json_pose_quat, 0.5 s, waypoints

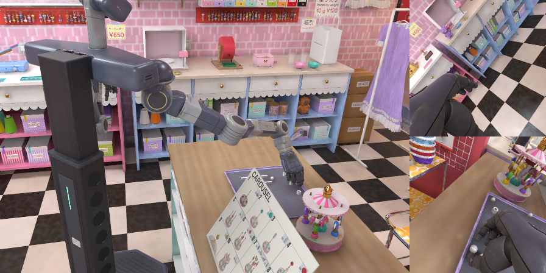R 489 -632 22, 18 -18 -97, -71 -71 0, 12, tips 15 27 124, 15 66 125, 6 44 75, -10 40 66, -21 39 60. L 411 368 218, 0 0 -100, -92 -39 1, 96, tips 15 12 123, 21 -106 124, 4 -106 125, -13 -107 122, -28 -104 102. Base. Camera -817 -964 858, 76 47 -44, 54 -84 3
{"right": {"position": [0.489, -0.632, 0.022], "rotation": [0.050, 0.916, -0.379, 0.119], "gripper": 0.012, "thumb": [0.015, 0.027, 0.124], "index": [0.015, 0.066, 0.125], "middle": [0.006, 0.044, 0.075], "ring": [-0.010, 0.040, 0.066], "little": [-0.021, 0.039, 0.060]}, "left": {"position": [0.411, 0.368, 0.218], "rotation": [0.003, 0.834, -0.551, -0.001], "gripper": 0.096, "thumb": [0.015, 0.012, 0.123], "index": [0.021, -0.106, 0.124], "middle": [0.004, -0.106, 0.125], "ring": [-0.013, -0.107, 0.122], "little": [-0.028, -0.104, 0.102]}, "base": [0.000, 0.000, 0.000]}

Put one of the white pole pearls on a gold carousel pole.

{"right": {"position": [0.489, -0.632, 0.018], "rotation": [0.046, 0.917, -0.381, 0.114], "gripper": 0.007, "thumb": [0.015, 0.032, 0.124], "index": [0.015, 0.062, 0.125], "little": [-0.022, 0.039, 0.060]}, "left": {"position": [0.411, 0.369, 0.218], "rotation": [0.003, 0.833, -0.554, -0.003]}}
